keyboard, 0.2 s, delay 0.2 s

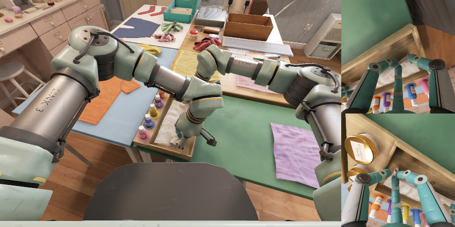R 90 508 469, -19 98 9, -30 3 -95, 13, tips 0 -26 147, 10 0 145, -5 -5 146. L 45 506 280, -20 98 6, -30 0 -96, 19, tips 0 34 147, 8 -4 146, -8 -4 146. Base. Head 0 52. Camera 556, 0 79 62, 100 0 0

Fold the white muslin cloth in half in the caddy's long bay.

R> z3 L> x15
